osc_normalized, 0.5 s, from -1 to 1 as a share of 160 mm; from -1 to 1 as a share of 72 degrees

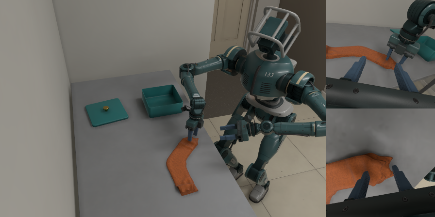R 547 -85 29, 10 1 -99, -97 -21 -10, 52. L 518 77 137, 58 -76 -29, -80 -60 -4, 65. Base. Camera 1512 687 1131, -56 -58 -60, -72 69 0

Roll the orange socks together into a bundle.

[0.002, 0.001, -0.089, 0.000, 0.000, 0.000, 0.05, 0.000, 0.000, 0.000, 0.000, 0.000, 0.000, -0.19, 0.000, 0.000, 0.000]
